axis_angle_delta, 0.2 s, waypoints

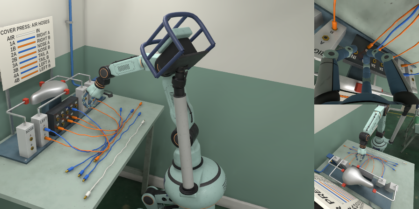R 556 -37 141, 49 2 -87, -4 100 0, 18, tips 0 -34 147, 8 4 147, -7 4 147. Base. Camera -205 1296 919, 23 -87 -44, -95 -30 10

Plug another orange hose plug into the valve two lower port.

position: -1.9 -3.6 0.4; rotation: -0.05 0.10 -0.99 9.1; gripper: 1.8; thumb: 0.0 0.0 0.0; index: 0.0 0.0 0.0; middle: 0.1 0.0 0.1
base: 0.0 0.0 0.0
